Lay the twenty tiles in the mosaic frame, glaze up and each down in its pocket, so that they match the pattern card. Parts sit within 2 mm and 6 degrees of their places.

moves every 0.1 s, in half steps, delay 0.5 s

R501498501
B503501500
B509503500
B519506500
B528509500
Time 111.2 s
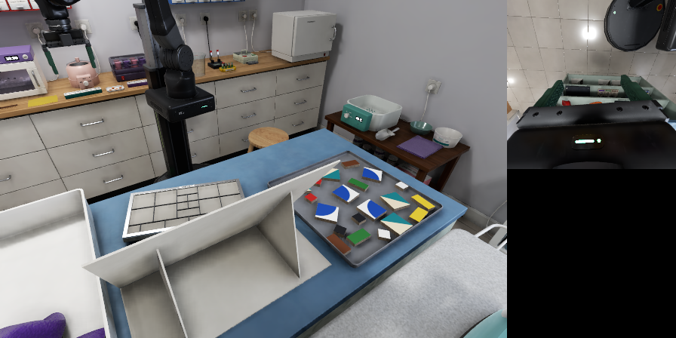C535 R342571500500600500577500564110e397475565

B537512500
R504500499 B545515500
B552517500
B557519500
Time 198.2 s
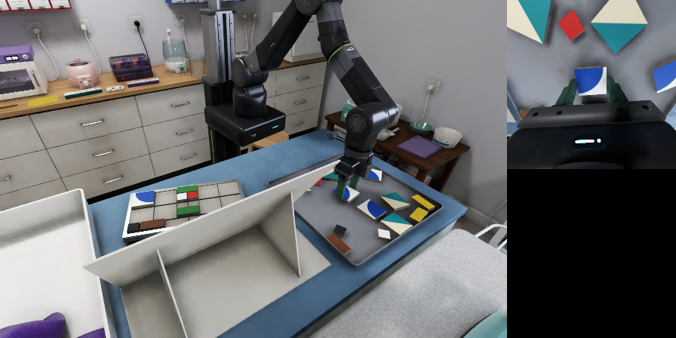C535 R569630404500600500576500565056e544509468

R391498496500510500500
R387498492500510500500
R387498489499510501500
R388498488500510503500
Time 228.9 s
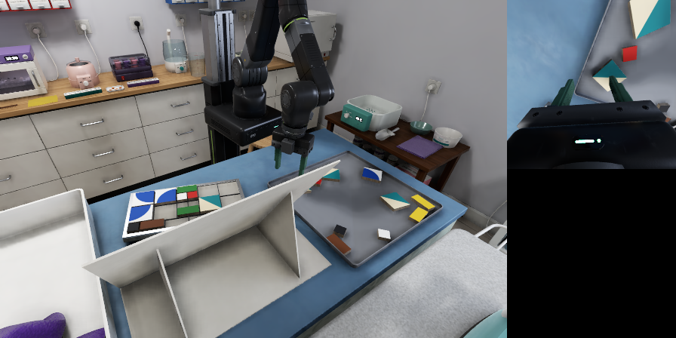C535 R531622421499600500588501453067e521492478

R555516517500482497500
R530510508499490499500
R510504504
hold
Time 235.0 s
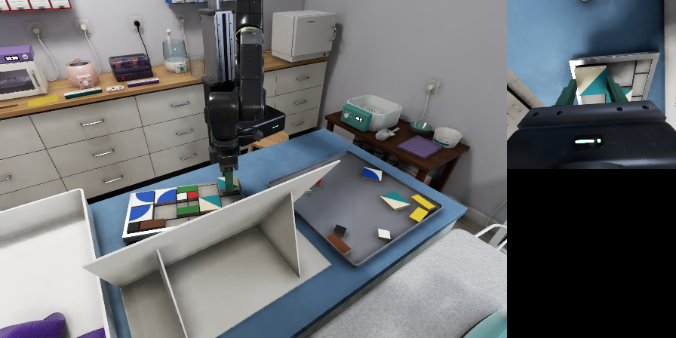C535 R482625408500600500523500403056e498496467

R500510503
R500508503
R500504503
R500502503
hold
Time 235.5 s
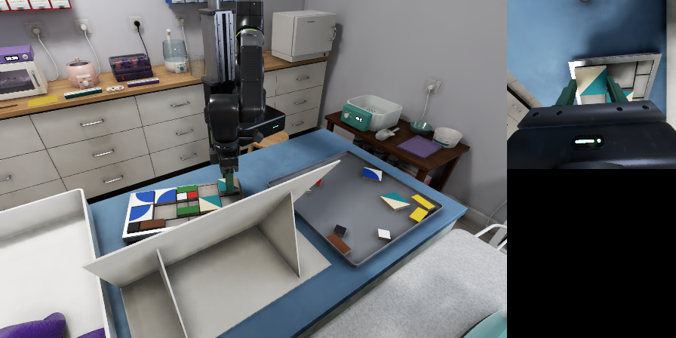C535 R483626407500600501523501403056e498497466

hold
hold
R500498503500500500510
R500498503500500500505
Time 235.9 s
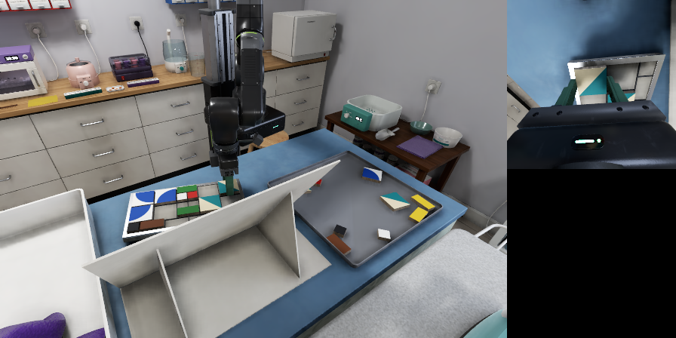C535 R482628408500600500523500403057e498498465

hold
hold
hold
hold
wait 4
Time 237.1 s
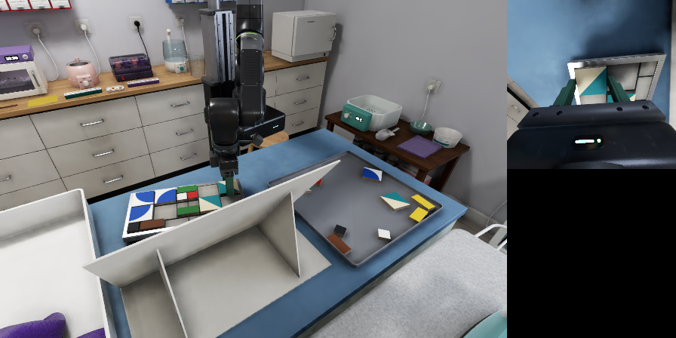C535 R482628408500600501523501403062e498498464

R515472505500494500500
R532466508500486500473
R559476513500474500500
R582490516500466500500
R596496516500462500500
R600498518499462499500
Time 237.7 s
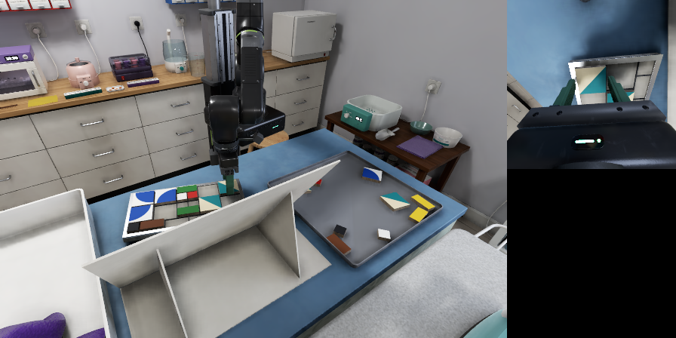C535 R483626408500600501524501403062e498497465

R601498519499462499500
R601498519500462500500
R600498518500462500500
R600500518499460499500
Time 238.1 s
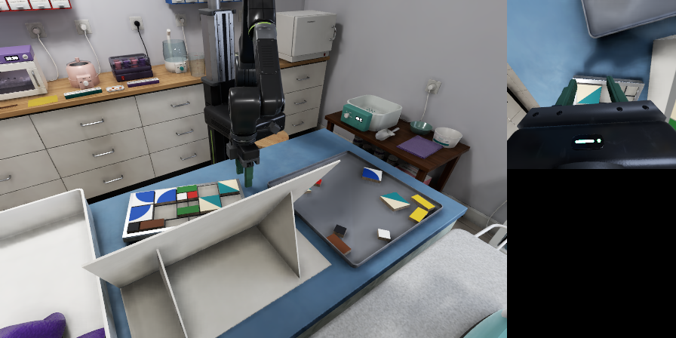C535 R497622410499600501543501410045e504494470

R600502518500460497500
R600506518501462499500
R593514516500464500500
R582520516500466500500
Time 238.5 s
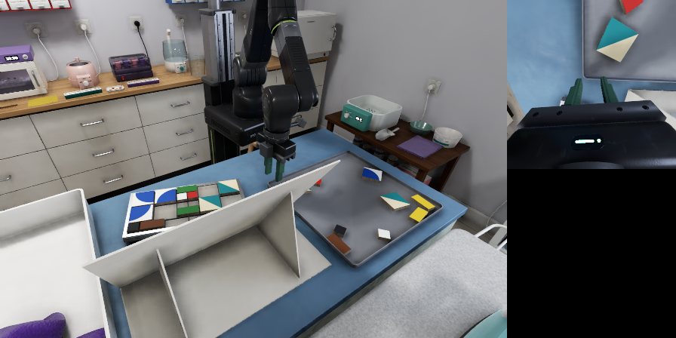C535 R521622414499600500569501428035e518493474

R555516511499476499500
R530510508500488497500
R510502504501494499500
R501500501500498500500
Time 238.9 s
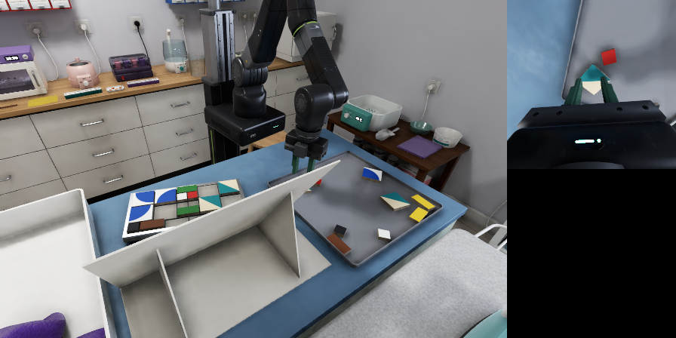C535 R543624417499600500587501451035e529495476

hold
hold
hold
hold
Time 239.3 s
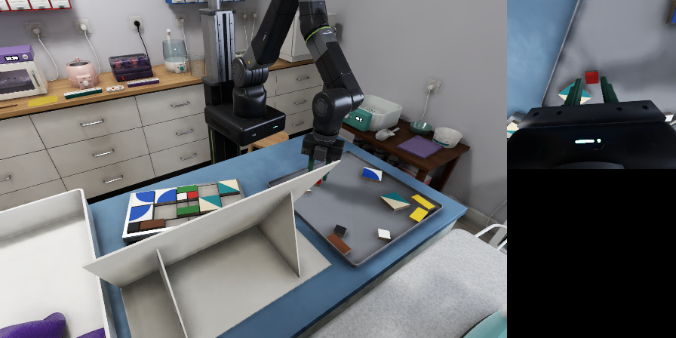C535 R551627418500600500592500461035e534497476

hold
R499498501
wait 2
R499506501
R499512501500502500500
R499516501
R500514503
R500512503
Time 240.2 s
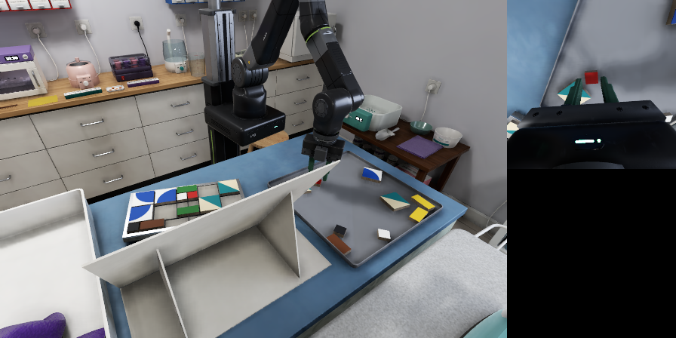C535 R551627418500600500592500462035e534497476

R500508503
hold
hold
R499498501500500500488
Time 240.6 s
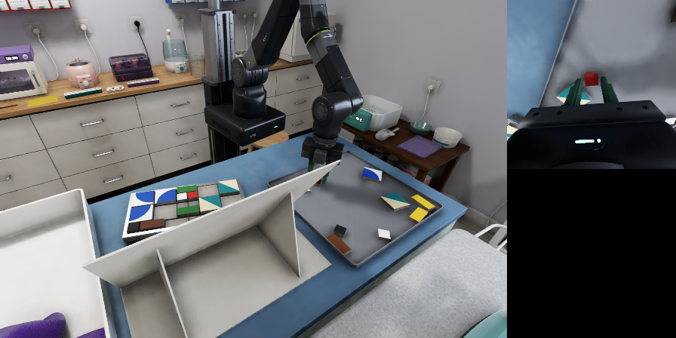C535 R550630418499600500592501461035e535499474

hold
hold
hold
hold
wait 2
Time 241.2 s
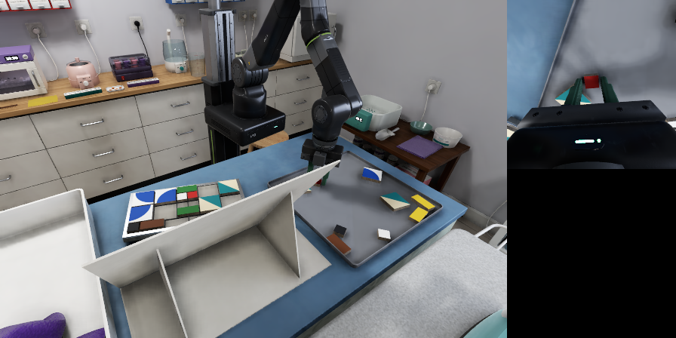C535 R550631418499600500592501461035e535500474

hold
R500488503500500500490
R499476501
R492458500499498499500
R479448495500496500500
R455458488500490500500
R428480480500486500500
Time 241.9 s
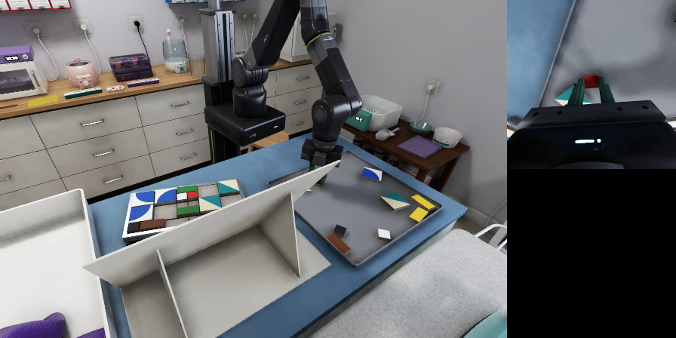C535 R550631418499600500592501461026e535500474

R409494474500484500500
R400498471500482500500
R397498471500482500500
R399498473499482501500
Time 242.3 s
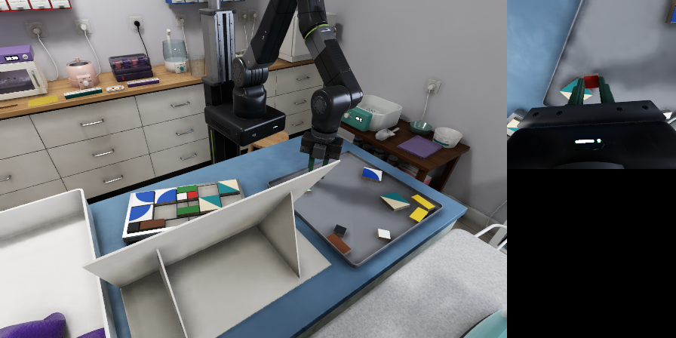C535 R549623418500600500593500462026e532495477

R399498473500482503500
R399498473500482503500
R399498470500482500500
R399498470500482500500
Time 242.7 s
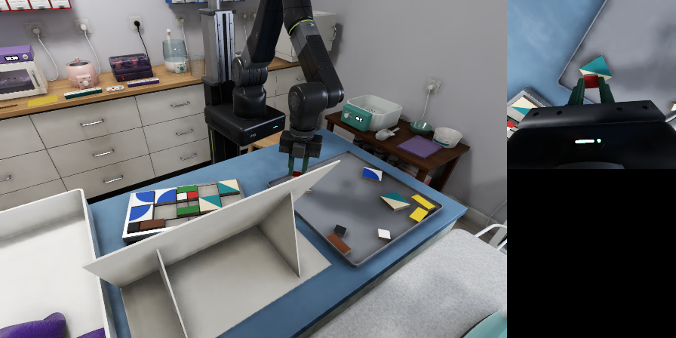C535 R531621412500600500596500474026e522494475

R399498473499482501500
R400500474499482501500
R399498473499482501500
R399498473499482501500
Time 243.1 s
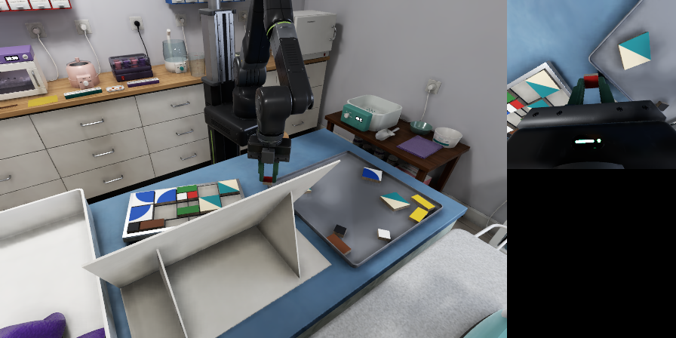C535 R506621405500600500599500489026e508496468

R399500473500482500500
R400504471500482500500
R407510473499482501500
R418514479499484501500
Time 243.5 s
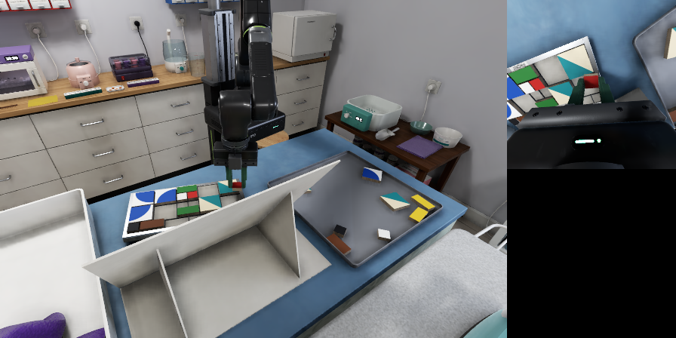C535 R487621399500600500600500501026e500498465

R445512486499490501500
R472508494500494500500
R490500498
hold
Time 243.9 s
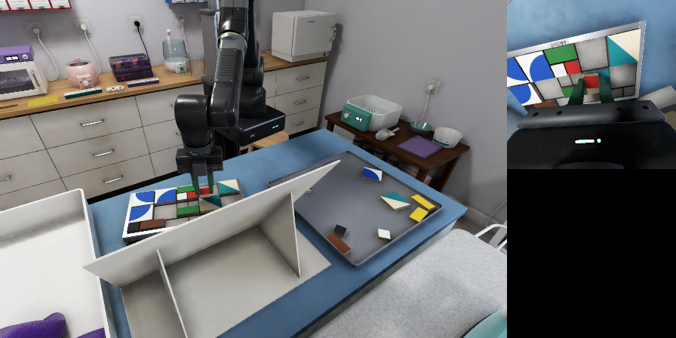C535 R465621392501600500599499514026e488503459

R500498503499500501500
hold
hold
hold
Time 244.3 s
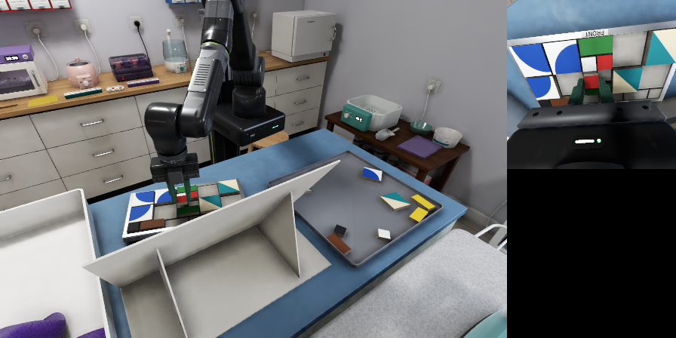C535 R453624389500600500597500523026e482508456

hold
R503498503
hold
hold
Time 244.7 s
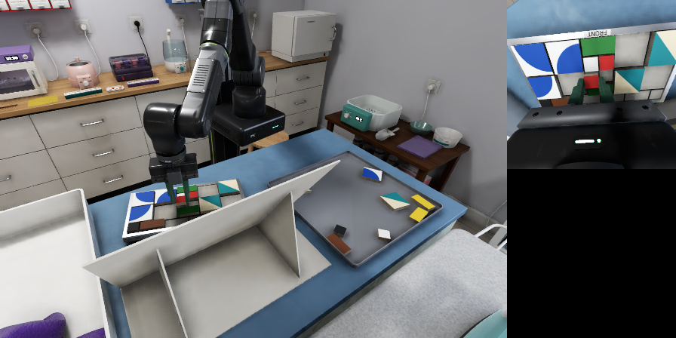C535 R452624389500600500597500523026e481508456

hold
R500504503500500500507
R500510503
R500514503
R500512503
R500508503
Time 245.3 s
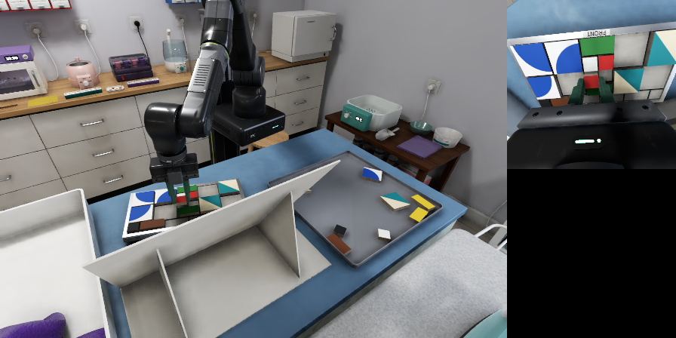C535 R452624389500600500597500523026e482508456

R501504501
R501502501
hold
hold
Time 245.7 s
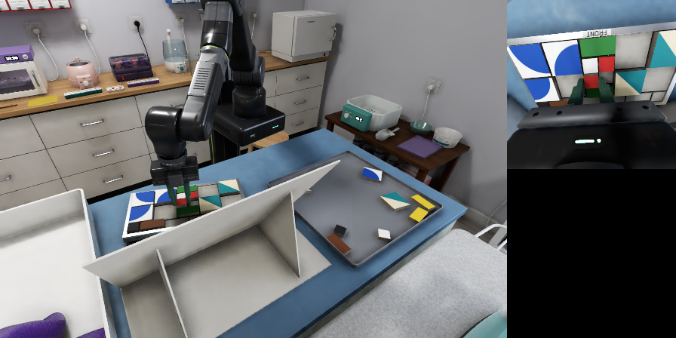C535 R452627389500600500597500523026e481509455

R500498503500500500510
R500498503500500500505
hold
hold
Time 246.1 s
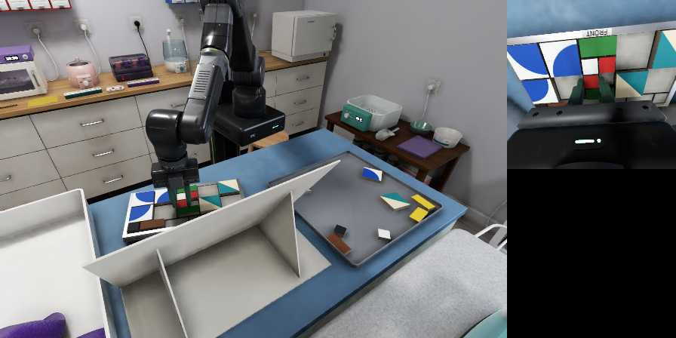C535 R452628389500600500597500523026e481510454

hold
hold
hold
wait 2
R501492504500500500536
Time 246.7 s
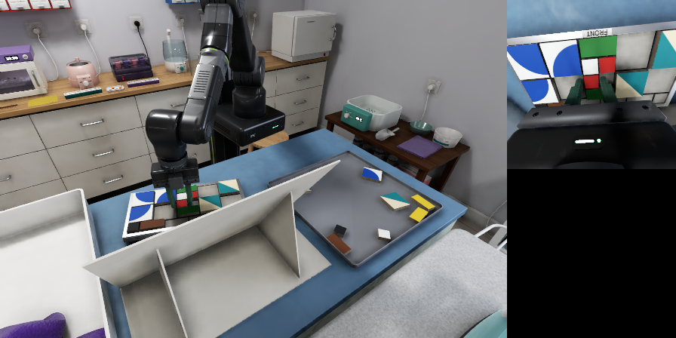C535 R452628389500600500597500523031e481510454

R504482504
R515472507500502500500
R532468511500506500500
R563478520500510500500
R590488524500512500500
R606496529500512500500
R608498532500514500500
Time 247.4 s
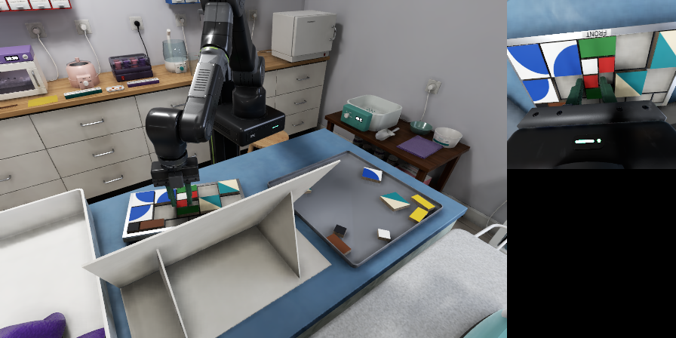C535 R453626389500600500597500523033e482509455

R610498533500514500500
R610498533499514499500
R610498533499514499500
R611498532500514500500
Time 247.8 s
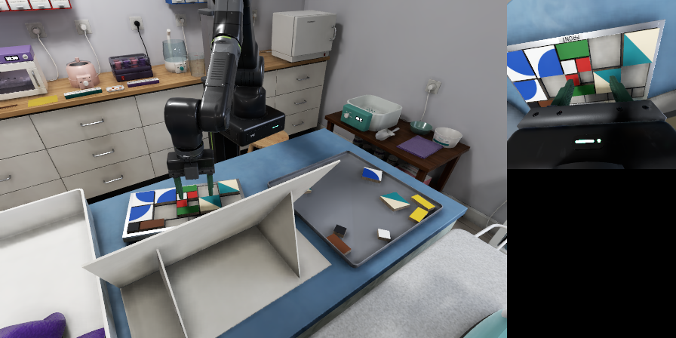C535 R465622392500600500599500517067e489503459

R611498532501514499500
R611498532501514499500
R610498533500514500500
R610498533499514499500
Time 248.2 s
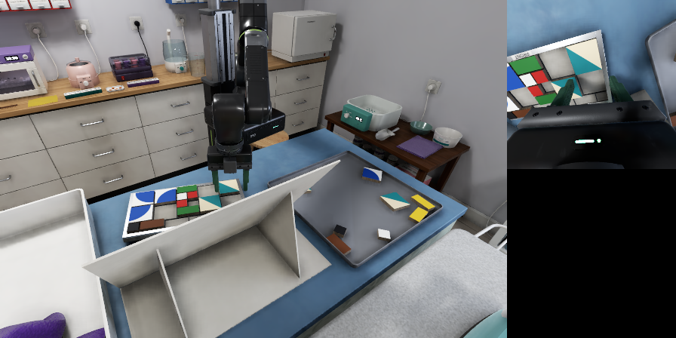C535 R489622399499600500600501507067e501498464

R610498533499514499500
R610498533501514499500
R611498532501512499500
R610500530499514499500
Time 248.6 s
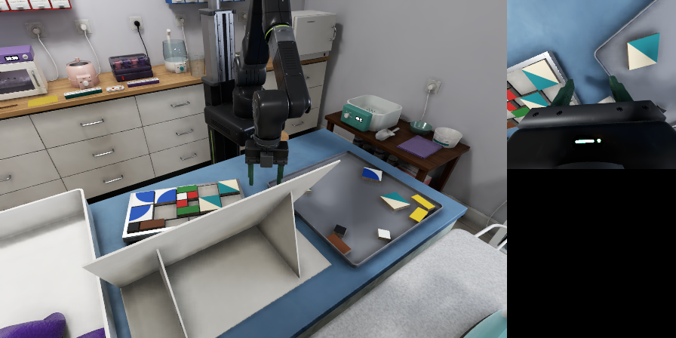C535 R515622406499600500600501495067e517496470

R608500532499514499500
R608498532501514499500
R608498532501514499500
R611500532499514499500
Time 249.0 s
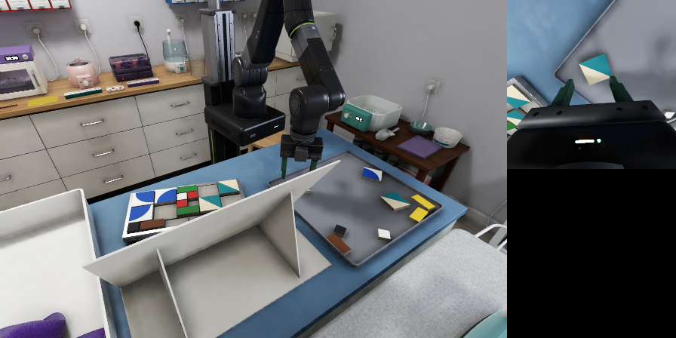C535 R536622412499600500599501485067e525495474

R610502533499514499500
R608506532501514499500
R601514527501512499500
R587520524500512500500
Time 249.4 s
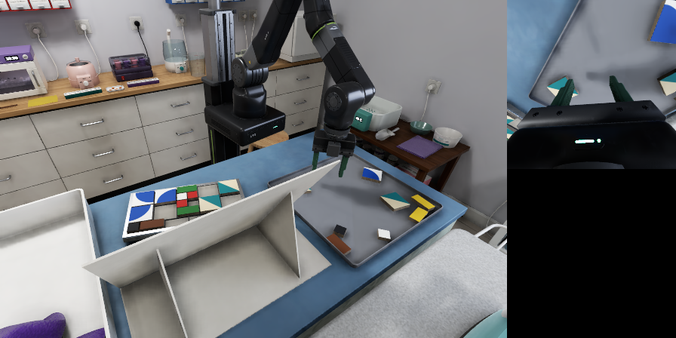C535 R560622418499600500597501475067e537497479

R559516518499508499500
R531508509500504497500
R510502504
hold
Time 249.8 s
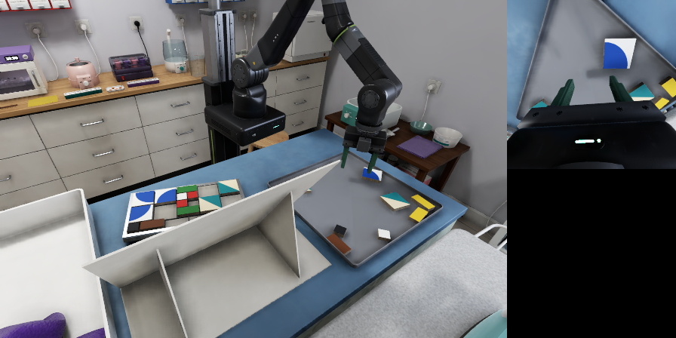C535 R584623425499600500594501465067e549501483

R499500501500500500500
hold
hold
R497504500
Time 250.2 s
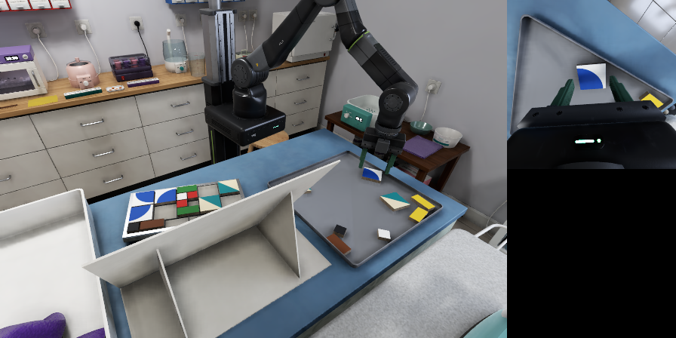C535 R598626428499600500591500459067e557506484

R494510500
R496516501
R497514500
R500512500
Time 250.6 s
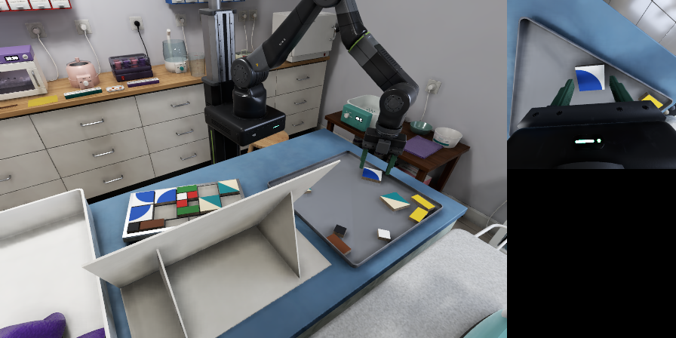C535 R598627429500600500591500459067e557506484

R499508501
hold
hold
R499498501500500500486
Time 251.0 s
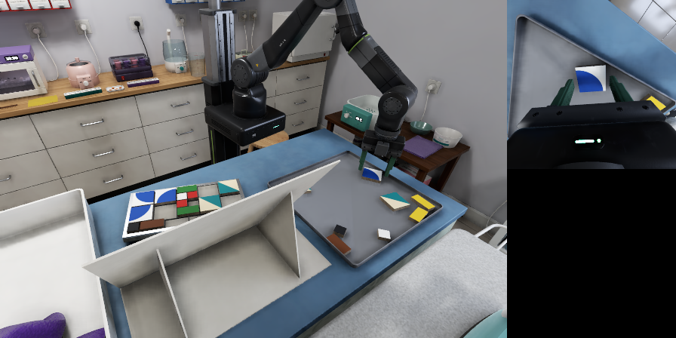C535 R597629428500600500591501459067e558507483

hold
hold
hold
hold
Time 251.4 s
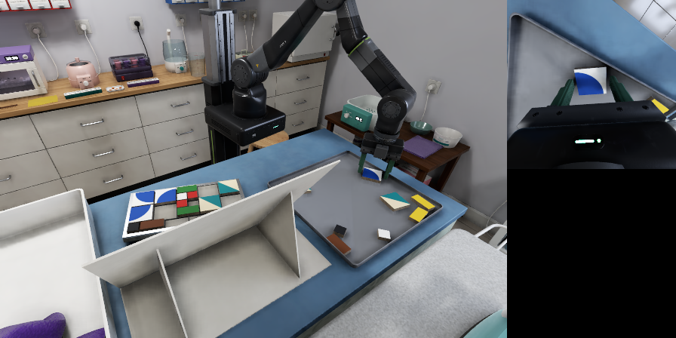C535 R598631428500600500591500459067e558508483

hold
hold
R497498500500500500496
hold
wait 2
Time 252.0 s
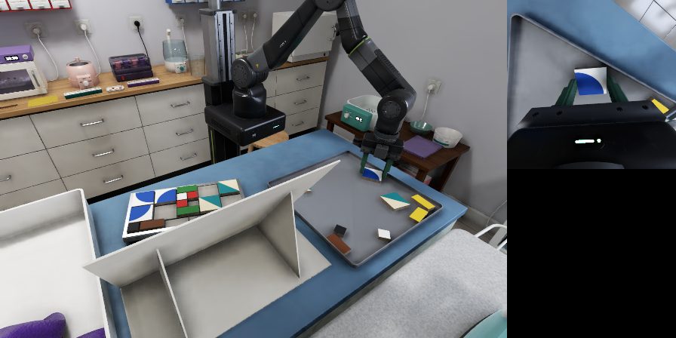C535 R597631428499600500591501459057e558508483

hold
hold
R497498500
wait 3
R499488501499500499490
R496476501
R489458500
R477446494500498500500
R451458486500494500500
R421478479501490501500
